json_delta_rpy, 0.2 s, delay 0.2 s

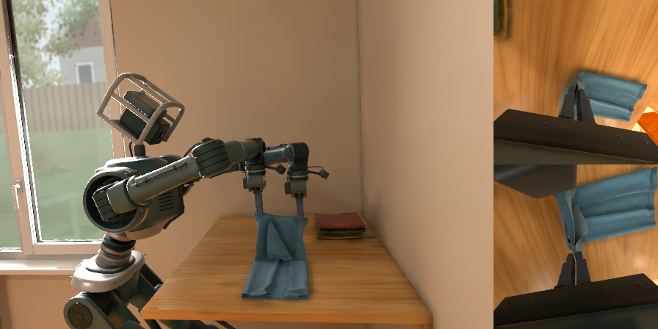R 416 22 168, 3 -4 -100, 1 -100 4, 5. L 547 17 146, 1 -3 -100, 1 -100 3, 7. Base. Camera 566 -1152 451, -15 98 -11, 99 15 -6

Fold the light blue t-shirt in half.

{"right": {"grip": 0.06}, "left": {"grip": 0.07}, "base": {"forward": 0.6, "left": -31.1, "turn_left": 0.1}}
